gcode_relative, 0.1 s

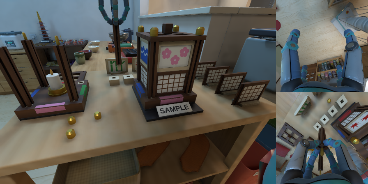R 541 -303 229, 0 0 -100, -89 46 0, 11, tips 0 -12 122, 12 0 122, 0 12 123, -12 0 122. L 337 381 333, 0 0 -100, 0 -100 0, 126, tips 0 73 123, 73 0 123, 0 -73 123, -73 0 123. Base. Head -41 30. Camera 146 -59 229, 66 -57 -50, -65 -76 0

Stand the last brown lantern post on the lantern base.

T1 G91 G1 X8.3 Y22.0 Z-2.5 A0.0 B0.0 C0.0 S0.2
